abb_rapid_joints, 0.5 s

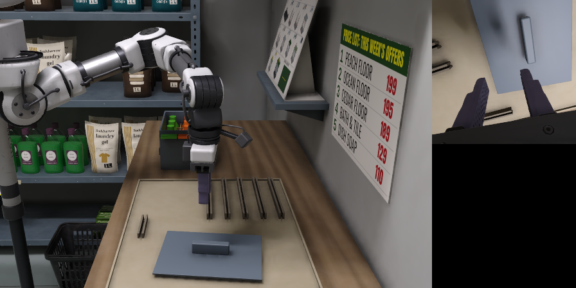R joints -37 106 92 112 -104 -83 -68, 671 -151 142, 0 1 -100, -10 -99 -1, 41. Torso joints 646. Base. Camera 668 -1063 587, 3 94 -34, 100 -3 1
MoveAbsJ [-37.1,105.7,91.8,111.9,-104.1,-83.0,-67.8], vmax, fine, tool0;
g_MoveTo 40.6;
Set_torso [646.5];
Set_base [0.0,0.0,0.0];

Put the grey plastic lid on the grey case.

MoveAbsJ [-28.2,101.1,98.5,106.7,-98.1,-78.9,-70.4], vmax, fine, tool0;
g_MoveTo 35.6;
